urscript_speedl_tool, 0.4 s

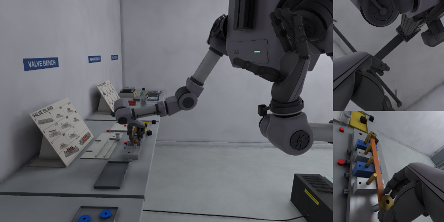R -165 459 1212, 0 100 -1, 60 0 80, 32, tips 15 24 124, 23 71 125, 5 70 125, -12 42 58, -28 39 53. L 187 -28 506, -78 -62 -3, -62 78 -3, 96, tips 15 12 123, 26 -105 124, 5 -106 125, -16 -106 122, -40 -102 103. Base. Camera 545, 0 24 97, 100 -1 0

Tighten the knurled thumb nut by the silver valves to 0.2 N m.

speedl(in_tool([0.001, 0.001, 0.000, -0.01, 0.00, -2.00]), a=5) # right
rq_move(164) # right
set_thumb([0.000, 0.000, 0.000]) # right
set_index([-0.001, -0.003, -0.001]) # right
set_middle([0.000, -0.003, 0.000]) # right
set_ring([0.000, -0.003, 0.012]) # right
set_little([0.001, -0.002, 0.009]) # right
speedl(in_tool([0.000, 0.000, 0.000, 0.00, 0.00, 0.00]), a=5) # left
rq_move(0) # left
set_thumb([0.000, 0.000, 0.000]) # left
set_index([0.000, 0.000, 0.000]) # left
set_middle([0.000, 0.000, 0.000]) # left
set_ring([0.000, 0.000, 0.000]) # left
set_little([0.000, 0.000, 0.000]) # left
set_base([0.000, 0.000, 0.000])
